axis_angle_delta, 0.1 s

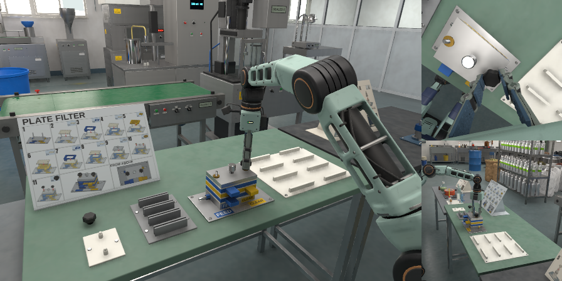R 617 -102 131, 0 1 -100, 76 -65 0, 35. Base. Camera -54 510 577, 76 -52 -39, -56 -83 2

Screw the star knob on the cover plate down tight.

position: 0.0 0.0 -0.1; rotation: 0.01 0.02 -1.00 29.5; gripper: 2.9
base: 0.0 0.0 0.0
